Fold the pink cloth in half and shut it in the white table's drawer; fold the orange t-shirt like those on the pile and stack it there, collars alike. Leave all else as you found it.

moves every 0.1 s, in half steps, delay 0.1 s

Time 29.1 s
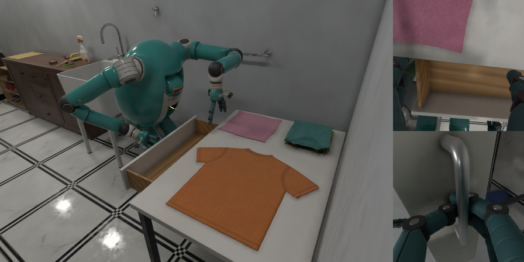C530 R444677523589537472468593520000t500500641i512497643m488501645e339606522 L520634524500600501450501413126t500575645i512426647m488426647e550579592

R489494509
R489496509
R489496509
R487494510
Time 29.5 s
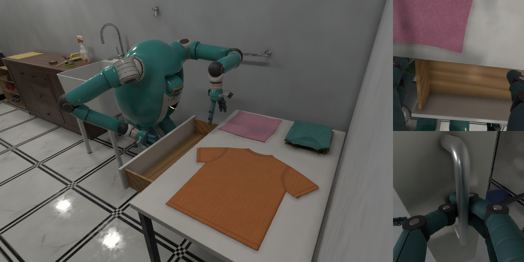C530 R442677524589537472468593520000t500500641i512497643m488501645e339605522 L520634524500600501450501413126t500575645i512426647m488426647e550579592

R487494510502500499500
R489494509
R489494509
R489494509
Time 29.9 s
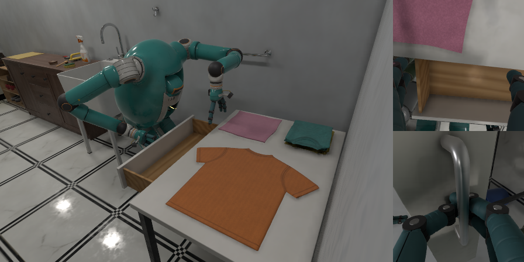C530 R440677526589536472469593521000t500500641i512497643m488501645e338604521 L520634524500600501450501413126t500575645i512426647m488426647e550579592

R489494509
R489494509
R487494510
R487494510
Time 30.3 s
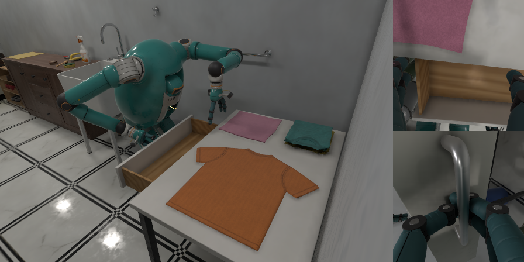C530 R438677527589536472469593521000t500500641i512497643m488501645e338603521 L520634524500600501450501413126t500575645i512426647m488426647e550579592

R489494509
R489494509
R489494509
R489494509
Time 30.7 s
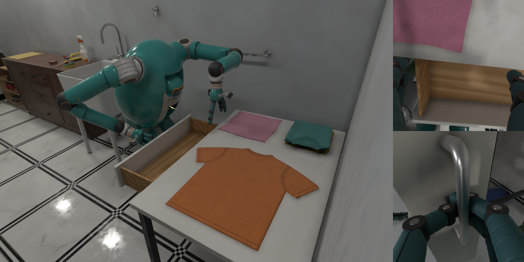C530 R436677528589536472469593521000t500500641i512497643m488501645e338602521 L520634524500600501450501413126t500575645i512426647m488426647e550579592

R489494509
R487494510
R489494509
R491494507
